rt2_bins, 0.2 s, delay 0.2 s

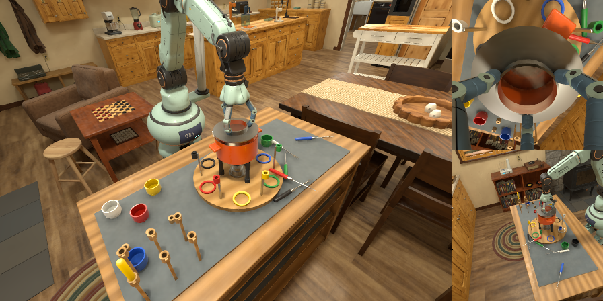R 492 -47 259, 0 -1 -100, 99 -12 0, 79, tips 0 -48 146, 40 23 146, -42 24 147. Base. Camera 973 -476 639, -62 49 -61, 65 75 -6

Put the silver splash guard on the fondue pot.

0 128 128 122 128 128 128 140 128 128 128 128 128 128 128 128 128 128 128 128
